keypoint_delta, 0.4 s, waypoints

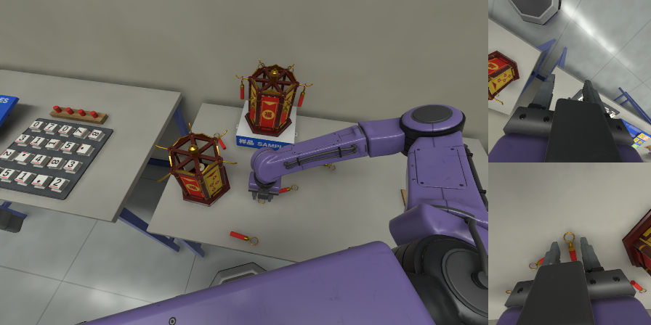R 64 660 284, 0 100 0, -99 0 15, 42. L -474 391 103, 0 100 0, -97 0 -24, 56. Base. Head -14 57. Camera 714, 0 84 54, 100 0 0

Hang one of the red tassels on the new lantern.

R503540500498501500498500500 L500500500 B500500500 E500500
